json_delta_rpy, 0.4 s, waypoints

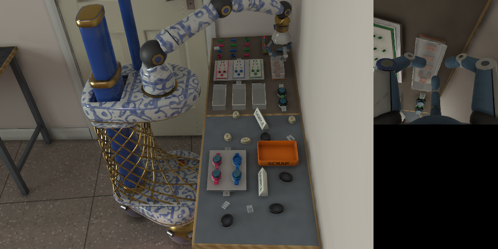R 598 313 811, -1 -1 -100, 96 -26 -1, 39, tips 0 -28 133, 24 14 133, -24 14 133. Base. Camera 453 -1505 2035, -14 73 -67, 99 10 -11

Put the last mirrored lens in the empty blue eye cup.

{"arm": {"position": {"x": 0.0, "y": 0.3, "z": -0.4}, "grip": 0.28, "thumb": {"thumb_x": 0.0, "thumb_y": -0.2, "thumb_z": 0.1}, "index": {"index_x": -0.1, "index_y": -0.4, "index_z": 0.1}, "middle": {"middle_x": -0.4, "middle_y": 0.0, "middle_z": -0.1}}, "base": {"forward": 0.0, "left": 41.6, "turn_left": 0.0}}
